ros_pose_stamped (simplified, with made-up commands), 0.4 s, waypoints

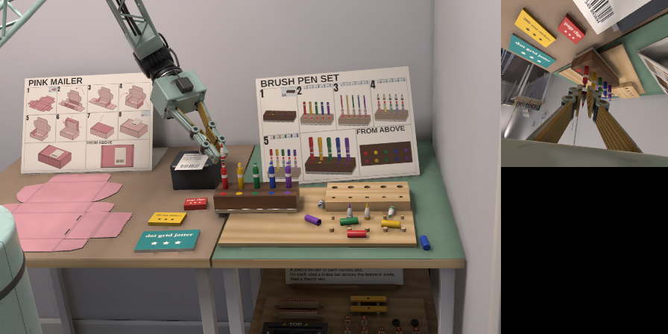R 765 -285 931, -57 -56 -60, 70 -71 0, 12. Base. Camera -761 -641 1519, 91 16 -38, 14 -99 -9
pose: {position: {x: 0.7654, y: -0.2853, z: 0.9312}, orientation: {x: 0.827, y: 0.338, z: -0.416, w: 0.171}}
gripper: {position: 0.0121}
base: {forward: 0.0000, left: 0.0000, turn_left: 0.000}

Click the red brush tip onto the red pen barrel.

pose: {position: {x: 0.7654, y: -0.2853, z: 0.9240}, orientation: {x: 0.822, y: 0.335, z: -0.426, w: 0.176}}
gripper: {position: 0.0000}
base: {forward: -0.0001, left: 0.0000, turn_left: 0.000}
